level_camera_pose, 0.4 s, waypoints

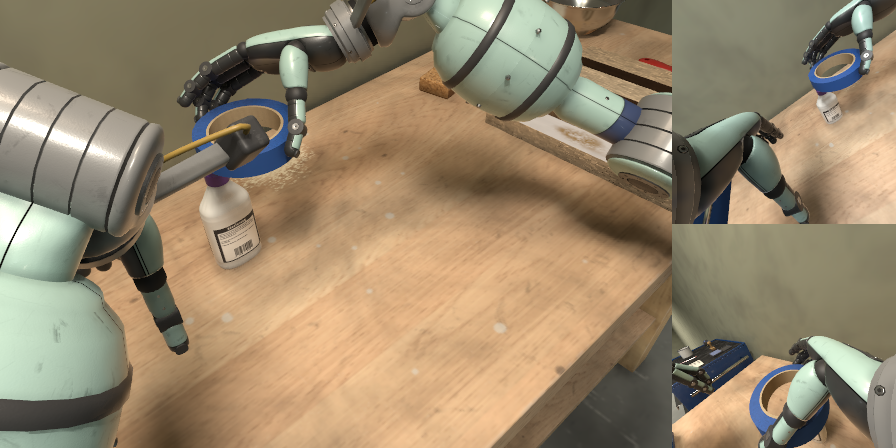R -122 303 474, -45 61 -65, -86 -11 49, 96, tips 14 -17 120, 21 120 115, 3 106 123, -14 101 120. L -177 315 267, 0 100 0, 64 0 -77, 96, tips 15 12 123, 21 -106 124, 4 -106 125, -13 -107 122. Camera 522, -5 69 72, 100 7 0
R469576368455561435414489549096t500500500i500500500m500500500r500500500 L456579317500600500564500423096t500500500i500500500m500500500r500500500

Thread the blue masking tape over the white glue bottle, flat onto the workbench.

R457581373454560435414488550096t498509503i500499500m500496501r502489501
